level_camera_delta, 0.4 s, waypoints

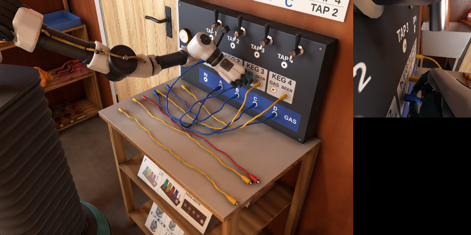R 233 604 1057, 52 80 28, 54 -5 -84, 1, tips 13 36 106, 18 58 109, 6 45 63, -10 43 56, -22 42 51. Base. Camera 754, -2 58 81, 100 4 0

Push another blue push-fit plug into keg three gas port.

R495500500501494499499t508524483i506474480m500499500r500500500l500500500 B500500501
